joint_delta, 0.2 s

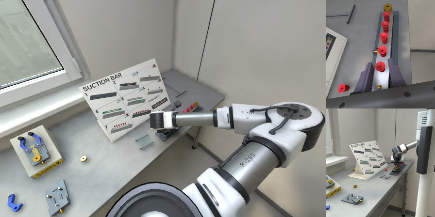R joints 72 103 -109 137 -139 84 116, 679 -150 61, 54 -47 -69, -65 -76 1, 30. Torso joints 605. Base. Head -9 46. Camera 250 -13 598, 69 -11 -72, -16 -99 0

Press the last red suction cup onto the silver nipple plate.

R504505510502510499496500
